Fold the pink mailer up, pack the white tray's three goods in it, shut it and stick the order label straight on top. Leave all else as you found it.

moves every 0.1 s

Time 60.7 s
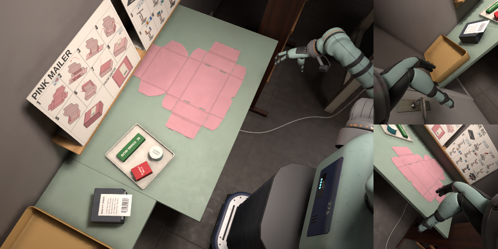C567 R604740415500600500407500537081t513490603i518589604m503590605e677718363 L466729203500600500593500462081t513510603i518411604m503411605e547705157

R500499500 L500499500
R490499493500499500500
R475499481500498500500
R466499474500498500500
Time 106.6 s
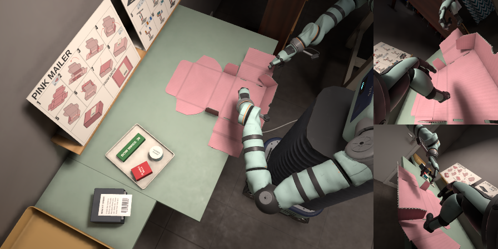C567 R597764429460589478422454457032t513509591i513569592m505537562e690712489 L560766393497596527500527404040t513497604i513424605m505463562e568730287

Lt500503499i500497499m500500501
Lt500498500i500501500m500500499
Lt500494499i500506499m500500498
R501499499 L500499498t501489500i501511500
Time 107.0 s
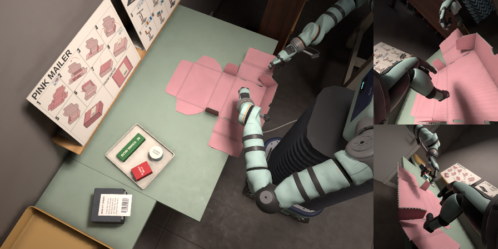C567 R598763429460589478423454457032t513509591i513569592m505537562e690712489 L561766393497596527500527404032t513491605i513430605m505463560e568730286

R502499499 L500499497t501493500i501507500m500500497
Lt500499500i500501500m500500497
Li500498500
Lm500500497
Lt500501500
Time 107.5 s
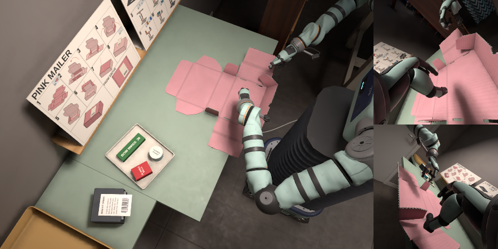C567 R598764429460589478423454457032t513509591i513569592m505537562e690712489 L561766393497596527500527404024t513485604i514435605m505463556e568729286

R491499492502499498500t500496504i500504505 L509499489502498501500t499514497i499488494m500500506
R475499478504498494500 L522499473507495501500t500511496i499489497
R463498468506498491500t500495505i500505506 L531500461510493500500t500504501i500497500m500500505
R460497466506497490500t500496505i500504505 L534500457511492500500t500506499i500497497m500500502
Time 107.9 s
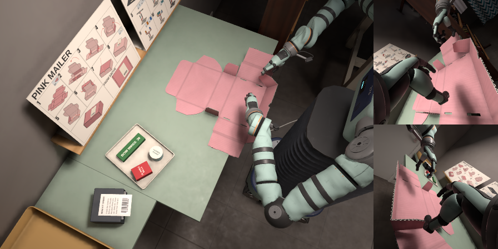C567 R588764421467593481420462453038t513505595i512574597m505537562e673712488 L569766383494594535506535407038t513495602i513426602m505464561e577733273

R462498467506497491500t500496505i500505506 L533501459511492501500t500501494i500501493
R464500469506497491500t500495506i501503505 L530503465510492501500t500501493
R471509475506497491500t500497504i500503504e444488477 L524510473509492500500t500496492i500502494
R481523485506498491500t500495504i500502503 L516519483508494500500t500496494i500504495
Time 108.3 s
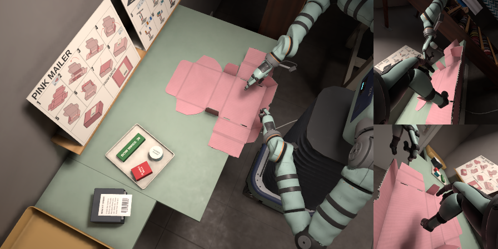C567 R573766408482598489419479446047t513499602i513580604m505537562e645708480 L580768368489587548517549414037t513495596i513428595m505464562e601739255

R490536493506498491500t501496502i500504502 L509526491507495501500t500495494i500504496
R496544497506497491500t500495501i500506500 L504529497506495501500t500496496i500504498
R500540499505497493500i500503500 L503523499505496500500t500497499i500499500
R501528500503499496500t499496499i500503499 L502510500t500495499i501505499m500500499
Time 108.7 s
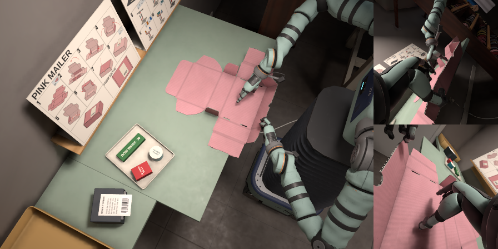C567 R570784407495600497419494442056t513493604i513586605m505537562e635711472 L583780366485582555522557421029t513490591i513432592m505464562e613744254

R501517500502500498500 L501501500t500498500i500501500m500500501
R502510500
R502507500t500499500 Lt500501500m500500501
R501506501
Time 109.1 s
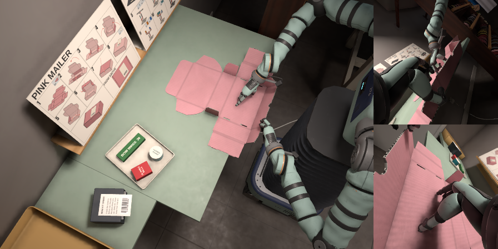C567 R570790406497600498419497441059t512490603i513587605m505537562e634714470 L583780366484582555522557421027t513488591i513433592m505464563e614744254

R502508502
R502507502
Rt502502501
hold
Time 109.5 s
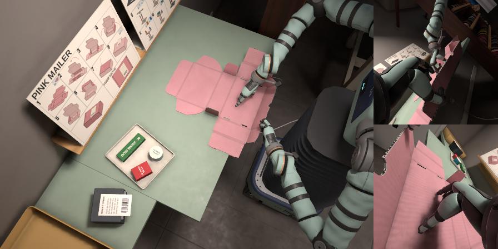C567 R570790406498600499419498441061t511489603i512587605m505537562e633714469 L583780365484582555522557421027t513488591i513433592m505464563e613744254

Rt503503501i501502499
hold
Rt503503501
Rt503504501 L500498503
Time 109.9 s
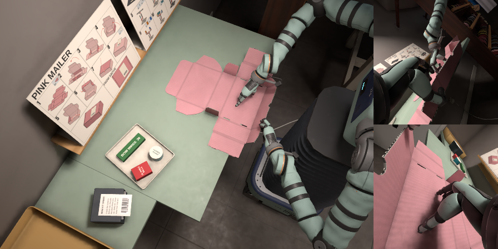C567 R570790406499600500419499441060t512489603i513587605m505537562e633713469 L583780366484582555522557421027t513488591i513433592m505464563e613744255

Ri500503499
Rt503505502
hold
Rt503505502
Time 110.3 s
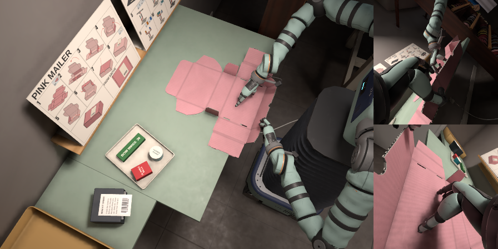C567 R570790406499600500419499441061t512490603i513588604m505537562e633713469 L582780366484582555522557421027t513488591i513433592m505464563e613744255

R502506502498500502500
Re498498500
Rt504505501e492488497
Rt504505502e491487496
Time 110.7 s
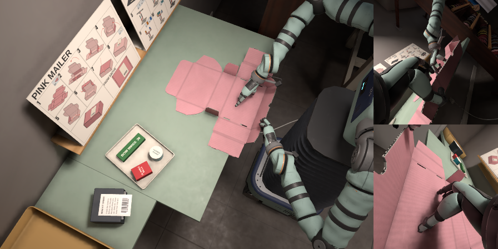C567 R570790406499600499419499441061t512490603i513588604m505537562e630708468 L583780366484582555522557421027t513488591i513433592m505464563e613745255

Re493491496
L501499501
Rt503506502
Rt503507502
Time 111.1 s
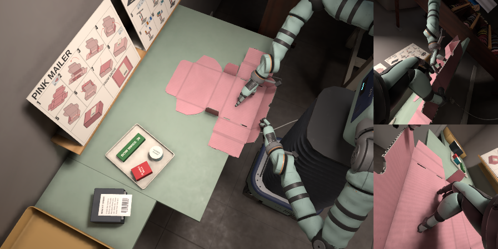C567 R570790406499600500419499441061t513490603i513589604m505537562e627703467 L582780366484582555522557421027t513488591i513433592m505464563e613745255

hold
hold
Ri499500500 L494504495500502500500
Rt501505501i500497501 L486508491500504500500
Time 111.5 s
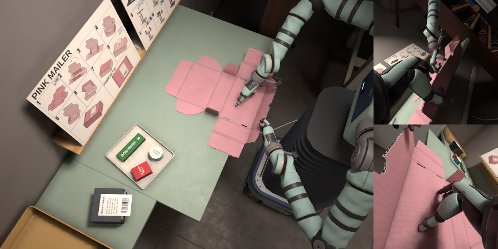C567 R570790406499600500419499441060t513490603i513589604m505537562e626703467 L581781365485582556521557421027t513488591i513433592m505464563e611743254

Rt501509502i500491502m500500498 L481501495500506500500
Rt500508502i500493502m500500497 L478491501500509500500
Rt501506502i500496501 L479485509500511500500
Rt501505502i500497501m500500497 L481484517499512500500
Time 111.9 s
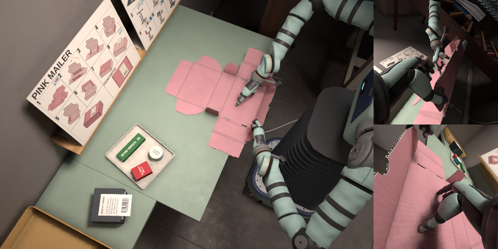C567 R570790406499600499419499441060t512489603i513586605m505537560e627703467 L573779365492581557511558419027t513488591i513433592m505464563e590729256

Ri500498501 L487485524499513500500
Rt501504501i501499500m500500499 L494486528500514500500
Rt501503501m500500501 L504489530500514500500t499499499
L513493531499514500500
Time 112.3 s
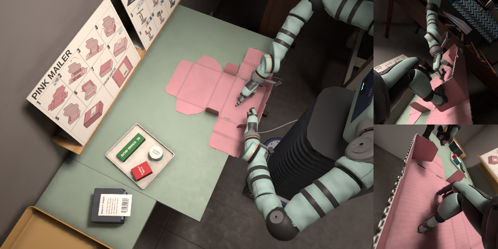C567 R570790406498600499419498441060t512489603i513586605m505537558e627704467 L570774376503581558495558419028t513489591i513433592m505464563e570717270

Ri500501500m500500502 L521499528499514500500
L525503523499514500500
L525507516499510500500t501499500
L523508510500506500500
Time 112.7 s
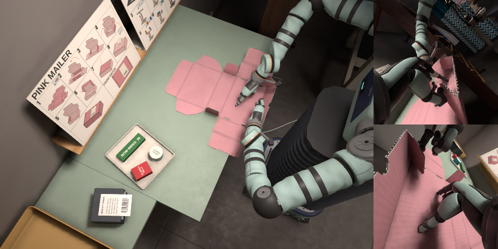C567 R570790406498600499419498441061t512489603i513587605m505537560e627704467 L580776386514582555479557421027t512488590i513433592m505464563e563715283

Rt500503501m500500501 L516506505500503499500
L505502501
L489494496500496500500
L476486492500492500500t500501500
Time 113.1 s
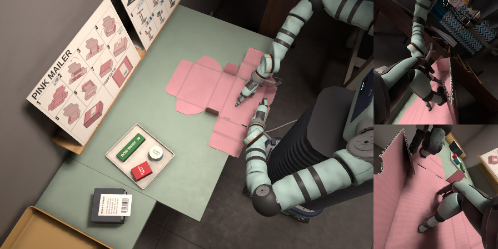C567 R570790406498600499419498441060t512489603i513587605m505537561e627704467 L581776386515582556480558421026t513487590i513433592m505464563e563716283

L478479490500491500500
L486476490500491500500
L489475490500491500500
L490477488500491500500
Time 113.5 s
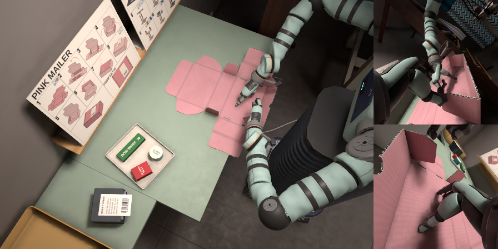C567 R570790406498600499419498441060t512489603i513587605m505537561e627704467 L573767381507582557491557419027t513488590i513433592m505464563e566712273

L492491477500487500500
L495506465499483500500
L496514460499482501500
L496517461499481501500
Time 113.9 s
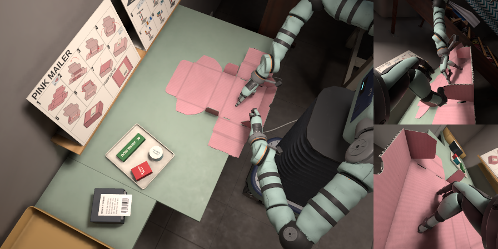C567 R570790406498600499419498441060t512489603i513587605m505537561e627704467 L569767368494583556509556418027t513488590i513433592m505464563e583721256

L494521464499480500500
L492524467498480500500
L492526469498481500500
L492526472498481500500
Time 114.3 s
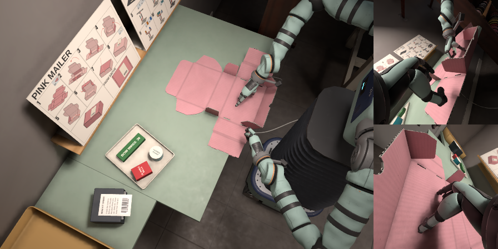C567 R570790406498600499419498441060t512489603i513587605m505537561e627704467 L566777352480584550533554423027t513488590i513433592m505464563e608733247

L492527480498483500500
L493528489499487500500
L493528496500489500500
L491526501500490500500
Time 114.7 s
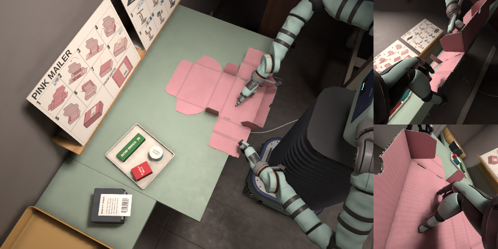C567 R570790406498600499419498441060t512489603i513587605m505537561e627704467 L562790345470585544549553431027t513488590i513433592m505464563e624744252

L483515507499494501500
L476503512
L483492509
L494483503500502500500
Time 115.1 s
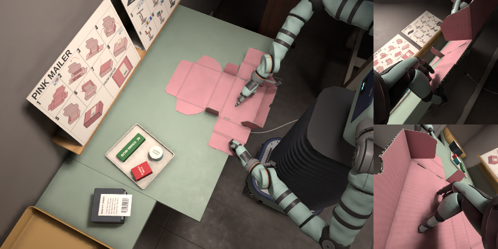C567 R570790406499600499419498441061t512489603i513587605m505537561e627704467 L553793349468585542552553433027t513488590i513433592m505464563e621749258

L501473504500504500500
L503466507500506500500t501500500
L505462512500510500500
L508460518500513500500
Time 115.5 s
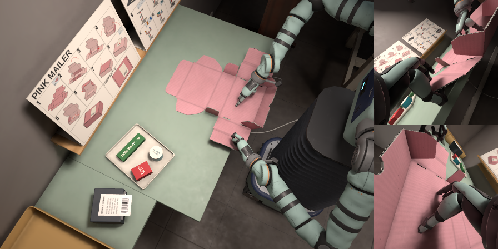C567 R570790406498600499419498441061t512489603i513587605m505537561e627704467 L554779351472585545545553428027t514488590i513433592m505464563e612741253

L512461524500515500500
L515465529500515500500
L517471532500514500500
L517476534500512500500
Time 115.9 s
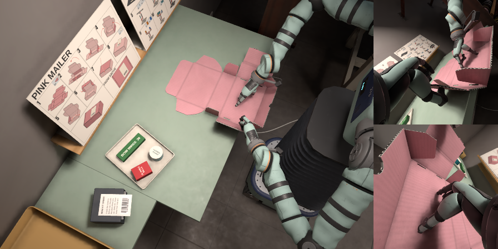C567 R570790406498600499419498441061t512489603i513587605m505537561e627704467 L561765363482585550528553420027t514488590i513433592m505464563e595732254

L516482534500509499500
L514489528500506499500
L502498502
L491507476500502500500
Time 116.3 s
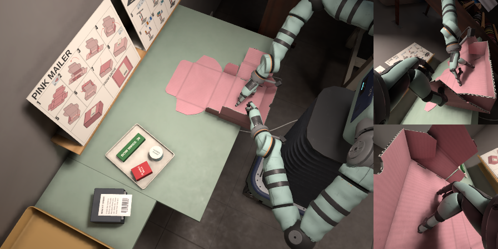C567 R570790406498600499419498441061t512489603i513587605m505537561e627704467 L565760372487585551521553418027t514488590i513433592m505464563e589732259

L490512468
L497513472
L514508479
R502503502 L528501485
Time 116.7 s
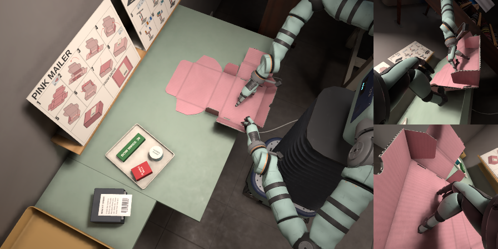C567 R570790406498600499419498441061t512489603i513587605m505537561e627704467 L565766359488585551520553418027t514488590i513433592m505464563e592722250

R502487502t501502501i500501500m500500501 L522493492
R502471502t501501500 L509489498t499500501
R501475500t500499499i500502499 Lt499500500
R501490500t500499500m500500501 L501497500
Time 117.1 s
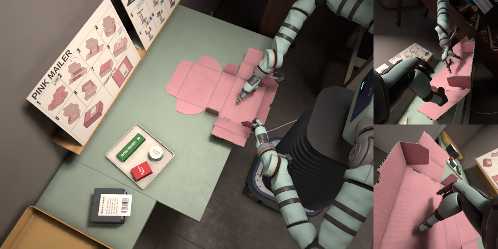C567 R570782407497600498419497441060t513490603i513587605m505537562e628698469 L570763357487585551520553417027t513488591i513433592m505464563e597721247

hold
hold
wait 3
R501499501
L502499500
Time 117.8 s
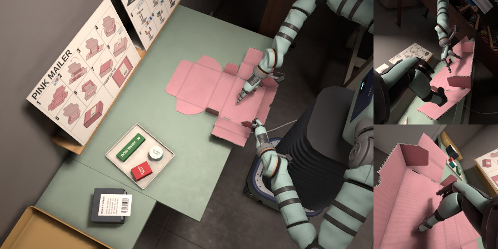C567 R570782407497600498419496441059t512490603i513585605m505537563e628698469 L570763357488585551520553417027t513488590i513433592m505464563e597721247

R502499501
hold
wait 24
Lt501501502i500498503m500500502
Lt501506509i501491510m499497516
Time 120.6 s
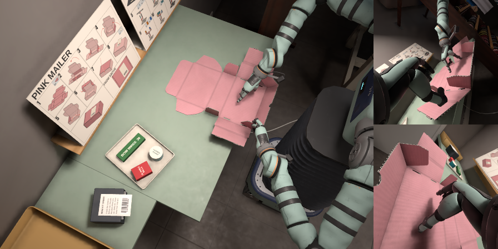C567 R570782407497600498419496441059t512490603i513585605m505537563e628698470 L570763357488585551520553417028t513488591i513433592m505464563e597721246

Lt500513513i502483512m498479535
Lt497519510i504482508m498458538
Lt499515505i504491504m499451525
Lt501510500i503498501m500469508
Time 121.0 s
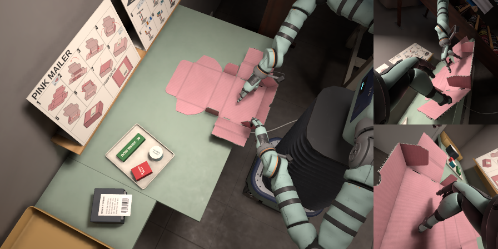C567 R570782407497600498419496441059t512490603i513585605m505537563e628698470 L570763357488585551520553417074t512506604i516412604m503428605e597721246

Lt501504499i501498500m500483500
hold
hold
Lm500498500
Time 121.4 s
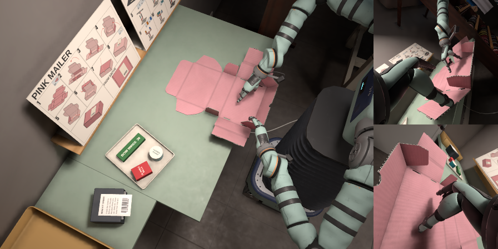C567 R570782407497600498419496441059t512490603i513585605m505537563e628698470 L570763357488585551520553417081t513510603i517411604m503411605e597721246

Ri502504499m500500510
Ri503504499m499511528
Ri504503499m498537540
Ri503501500m499549532
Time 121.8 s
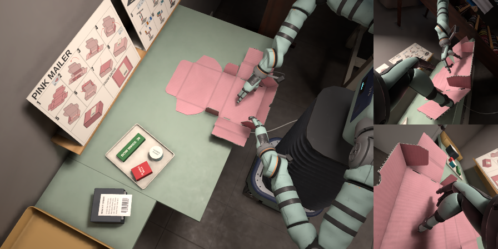C567 R570782407497600498419496441070t513490603i516588604m503556599e628698470 L570763357488585551520553417081t513510603i517411604m503410605e597721246

Ri502501500m500537514
Rm500521501
Rm500510499
hold
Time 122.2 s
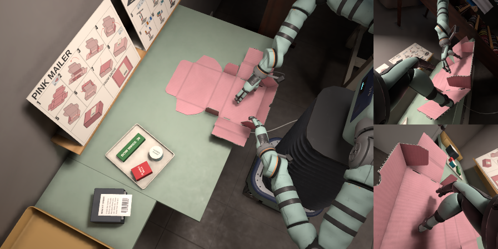C567 R570782407497600498419496441081t513490603i518589604m503588605e628698470 L570763357488585551520553417081t513510603i517411604m503410605e597721246

hold
hold
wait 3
Re494491495
Re489483491
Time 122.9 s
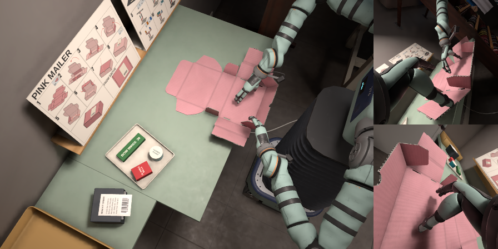C567 R570782407497600498419496441081t513490603i518589604m503589605e627696469 L570763357488585551520553417081t513510603i517411604m503410605e597721246

Re488481489
Re489483489
Re491486490
hold
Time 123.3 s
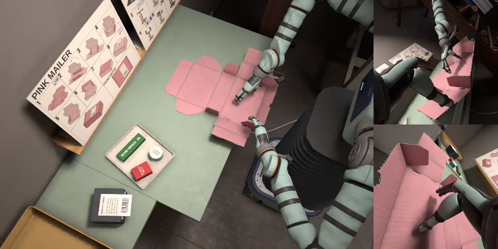C567 R570782407497600498419496441081t513490603i518589604m503589605e623689465 L570763357488585551520553417081t513510603i517411604m503410605e597721246

hold
hold
hold
R501480500501507498500 L497491505497504501500t500497501i500503501m500503500
R503464499501515495500 L491485510493508502500t500494502
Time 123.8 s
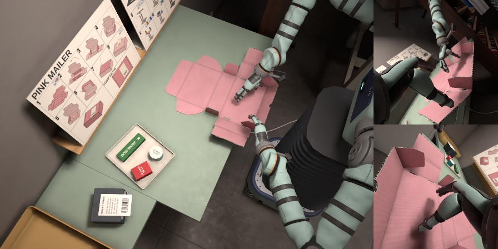C567 R570776407499600499415499448081t513490603i518589604m503590605e623686464 L569761359489586549516550415081t513509603i517412605m503412605e594719247

R512467498501518494500 L481488517491509502500i500504501m500505500e454468524
R523478496501518494500t500501500i500499500m500499500 L474493524490509502500t500493501i500506500m500505500e451470533
R533488494502518494500 L472496526490509502500m500505500e454470537
R540496492502518494500 L472496526491509503500t500496500i500505500m500505500e461472538
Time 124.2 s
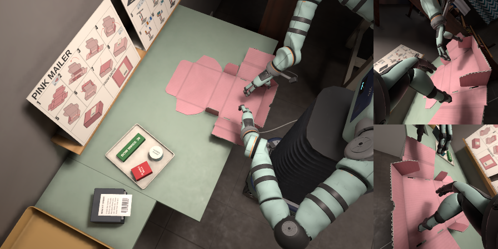C567 R581769405508600500404508474081t513491603i518588604m503589605e624677465 L557759368492592537502538407071t513502605i517419605m503418605e574705260

R539501492501517495500 L473495525491509503500t500497500i500505500m500505500e468478538
R535506493501517495500 L474496524490509503500t500496500i500506500m500505500
R525515494502516494500 L475497525490510502500t500496500i500505500m500505500
R514524496502515494500m500499500e487519487 L474497525491510502500t500494500i500505500m500505500
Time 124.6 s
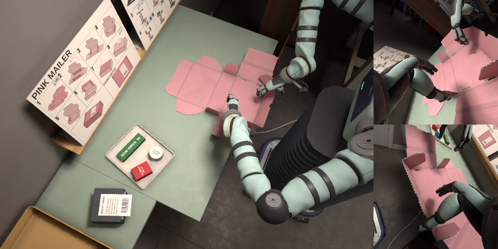C567 R594774402516599499401516499081t513491603i518588604m503589605e622682463 L545759379493597525487523404061t513497605i517425605m503424605e562700277

R506531499501515495500e489525488 L474498524491509503500t500496500i500505500m500505500
R502532500501514496500e491527489 L476500523491509503500t500494500i500505500m500505500
R501519500501508498500 L482506519491508503500t500497500i500505500m500505500
R502505500 L489514513491508502500t500494500i500505500m500505500
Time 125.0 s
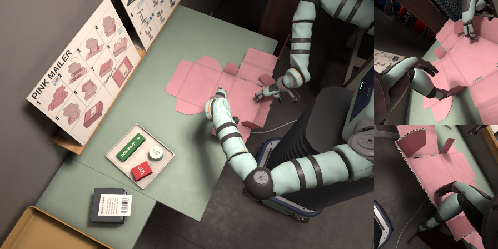C567 R595785402521598497403521515081t513491603i518588604m504588605e618692458 L535762387493599512473510404049t513492605i517431605m503430605e556703293

L496521507492508502500i501505500m500505500
L500524503493507503500i501505500m500505500
L502515500495504502500t500496500m500505500
L502504500t500496500i500502500
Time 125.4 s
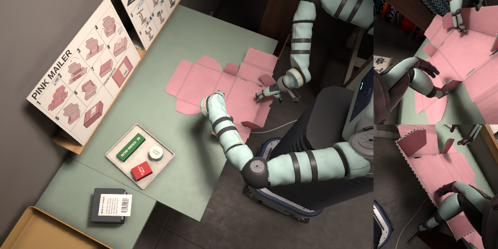C567 R595785402520598497403521515081t513491603i518588604m504588605e618692458 L535770388491600504464500407039t513487605i518437605m503436605e556707301

L501499500500500501500t500499500m501500500
Lt500494499i499505500m500502500
Lt500498500i500501500m500501500
Lt500494499i500503500m500503500
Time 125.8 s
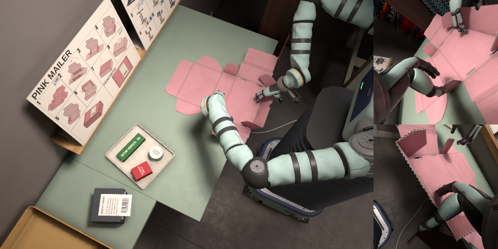C567 R595785402520598497403521515081t513491603i518588604m503588605e618692458 L535770388490599504464501407030t513482604i518440605m504438605e556707301

Lt500501500i500498500m500500501
Lt499500500i500501500m500501500
L501505500t500499500i500501500
L501513499t500492499i500506499m500503499
L502517499t500497500i500503500m500504500
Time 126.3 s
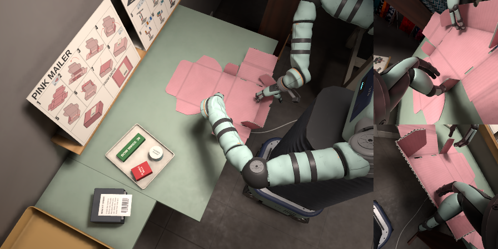C567 R595785402520598497403521515081t513491603i518588604m504588605e618692458 L534775388491599504464500407025t513479604i518442605m504440605e556709302

L502518499t500497500i500503500m500505500
L501512500i500500501m499500500
Lt501488497i500508498m500503499
Lt500499500i500501500m500502500
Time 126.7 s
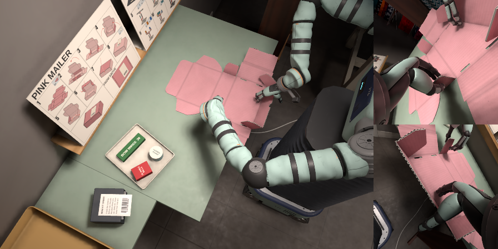C567 R595785402520598497403521515081t513491603i518588604m504588605e618692458 L534779388491599504464501407016t513473603i518447605m503443605e557713303

L502498500t500495499i500504499m500503500
Lt501490497i500507498m500505499
Lt502479492i499515495m500508497
Lt502478490i499515494m500509497
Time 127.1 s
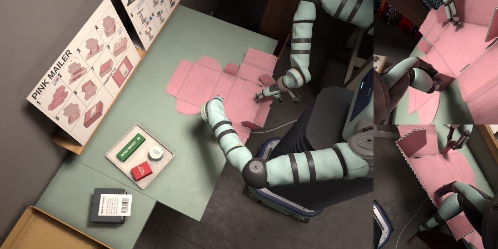C567 R595785402520598497403521515081t513491603i518588604m504588605e618692458 L535779388490599504464501407000t514464601i517453603m503450603e557713302

Li499512495m500507497
Lt502485493i500514494
Lm501505499
Lt502484493i499515494m501506499
